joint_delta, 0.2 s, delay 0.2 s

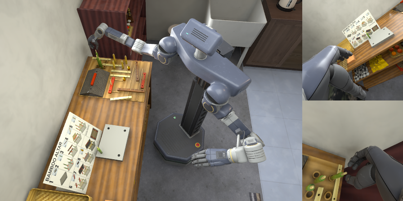R joints 79 68 -33 36 33 -63 -3, 358 -812 177, 0 0 -100, 55 -83 0, 21, tips 15 29 125, 24 65 126, 6 65 125, -10 40 66, -21 39 59. L joints 100 70 -38 101 113 -104 -31, 313 408 396, 19 -15 -97, -77 60 -24, 96, tips 15 12 123, 21 -106 124, 4 -106 125, -13 -107 122, -28 -104 102. Torso joints 624. Base. Camera 683 496 1374, -30 -44 -85, -83 56 0

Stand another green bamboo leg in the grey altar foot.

R499484500497496518497499t500500500i500500500m500500500r500500500l500500500 B500500500
